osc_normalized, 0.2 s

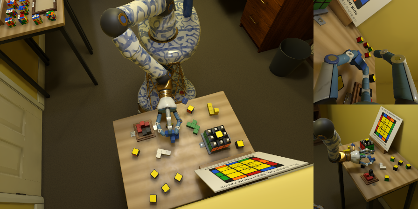R 609 -32 81, 98 -1 -21, 10 -86 50, 45, tips 0 -31 147, 26 15 146, -27 16 147. Camera 899 -56 879, -47 -2 -88, 9 99 -7

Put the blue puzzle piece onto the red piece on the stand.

[-0.004, -0.004, 0.034, 0.001, -0.079, 0.001, 0.39, 0.000, 0.000, 0.000, 0.000, 0.000, 0.000, 0.000, 0.000, 0.000]
